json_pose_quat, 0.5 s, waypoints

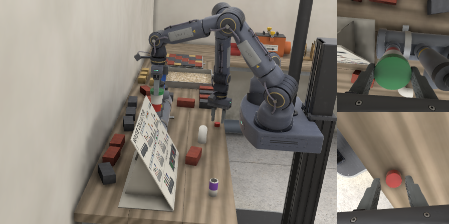R 268 -169 36, 0 0 -100, 91 -41 0, 41. L 559 83 262, 0 0 -100, 0 -100 0, 58. Base. Camera 415 1753 859, 5 -92 -38, -100 -7 5
{"right": {"position": [0.268, -0.169, 0.036], "rotation": [0.001, -0.840, -0.543, 0.001], "gripper": 0.041}, "left": {"position": [0.559, 0.083, 0.262], "rotation": [0.001, -1.000, 0.000, -0.001], "gripper": 0.058}, "base": [0.000, 0.000, 0.000]}

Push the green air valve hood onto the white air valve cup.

{"right": {"position": [0.268, -0.171, 0.015]}, "left": {"position": [0.559, 0.083, 0.241], "gripper": 0.049}}
